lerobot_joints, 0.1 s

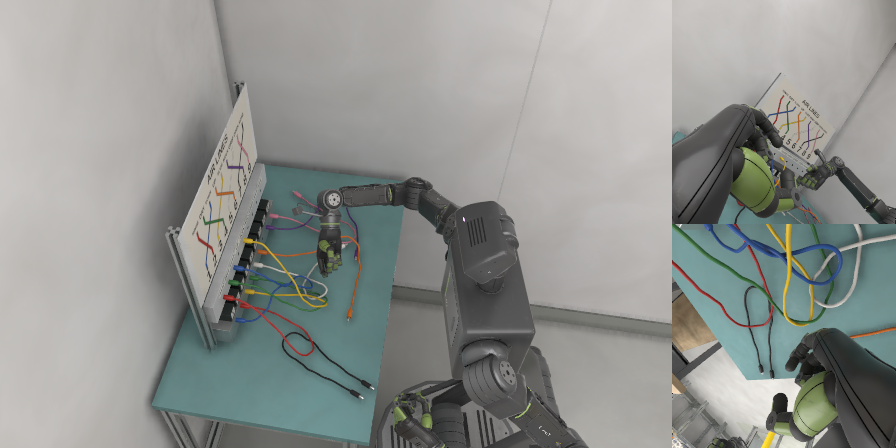R joints 28 59 -21 100 111 -85 97, 417 -220 205, -17 98 -8, 23 -4 -97, 17, tips 17 25 106, 17 69 108, 7 44 74, -10 40 66, -21 39 59. L joints -48 13 28 134 143 -62 -31, 209 180 249, 8 -99 9, -87 -11 -49, 17, tips 17 -25 106, 17 -69 108, 6 -44 75, -10 -40 66, -21 -39 59. Torso joints 456. Base. Camera 370 875 1746, 1 -64 -77, -100 0 -2
{"right_j1.pos": 28.3, "right_j2.pos": 59.1, "right_j3.pos": -20.6, "right_j4.pos": 99.7, "right_j5.pos": 110.6, "right_j6.pos": -85.2, "right_j7.pos": 97.1, "right_grip.pos": 17, "right_thumb_x.pos": 16.8, "right_thumb_y.pos": 24.9, "right_thumb_z.pos": 106.1, "right_index_x.pos": 17.0, "right_index_y.pos": 69.3, "right_index_z.pos": 107.7, "right_middle_x.pos": 6.6, "right_middle_y.pos": 43.9, "right_middle_z.pos": 73.7, "right_ring_x.pos": -9.8, "right_ring_y.pos": 40.0, "right_ring_z.pos": 66.0, "right_little_x.pos": -21.3, "right_little_y.pos": 39.2, "right_little_z.pos": 59.4, "left_j1.pos": -48.2, "left_j2.pos": 13.5, "left_j3.pos": 28.4, "left_j4.pos": 134.1, "left_j5.pos": 142.6, "left_j6.pos": -62.3, "left_j7.pos": -30.5, "left_grip.pos": 18, "left_thumb_x.pos": 16.7, "left_thumb_y.pos": -24.5, "left_thumb_z.pos": 106.0, "left_index_x.pos": 17.0, "left_index_y.pos": -69.0, "left_index_z.pos": 107.8, "left_middle_x.pos": 6.4, "left_middle_y.pos": -43.8, "left_middle_z.pos": 74.5, "left_ring_x.pos": -9.8, "left_ring_y.pos": -40.1, "left_ring_z.pos": 65.8, "left_little_x.pos": -21.4, "left_little_y.pos": -39.1, "left_little_z.pos": 59.3, "t1.pos": 455.7, "forward.pos": 0.0, "left.pos": 0.0, "turn_left.pos": 0.0}

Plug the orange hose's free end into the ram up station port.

{"right_j1.pos": 25.7, "right_j2.pos": 62.6, "right_j3.pos": -19.6, "right_j4.pos": 106.6, "right_j5.pos": 106.8, "right_j6.pos": -84.7, "right_j7.pos": 89.8, "right_grip.pos": 17, "right_thumb_x.pos": 16.7, "right_thumb_y.pos": 24.2, "right_thumb_z.pos": 106.0, "right_index_x.pos": 17.0, "right_index_y.pos": 69.2, "right_index_z.pos": 107.7, "right_middle_x.pos": 6.6, "right_middle_y.pos": 43.7, "right_middle_z.pos": 73.6, "right_ring_x.pos": -9.9, "right_ring_y.pos": 40.0, "right_ring_z.pos": 65.3, "right_little_x.pos": -21.1, "right_little_y.pos": 39.1, "right_little_z.pos": 59.4, "left_j1.pos": -48.2, "left_j2.pos": 13.5, "left_j3.pos": 28.4, "left_j4.pos": 134.1, "left_j5.pos": 142.6, "left_j6.pos": -62.3, "left_j7.pos": -30.5, "left_grip.pos": 18, "left_thumb_x.pos": 16.6, "left_thumb_y.pos": -24.4, "left_thumb_z.pos": 106.1, "left_index_x.pos": 16.6, "left_index_y.pos": -69.0, "left_index_z.pos": 107.8, "left_middle_x.pos": 6.4, "left_middle_y.pos": -43.9, "left_middle_z.pos": 74.8, "left_ring_x.pos": -9.8, "left_ring_y.pos": -40.1, "left_ring_z.pos": 65.9, "left_little_x.pos": -20.9, "left_little_y.pos": -39.0, "left_little_z.pos": 58.7, "t1.pos": 455.7, "forward.pos": -0.1, "left.pos": 0.2, "turn_left.pos": 0.0}
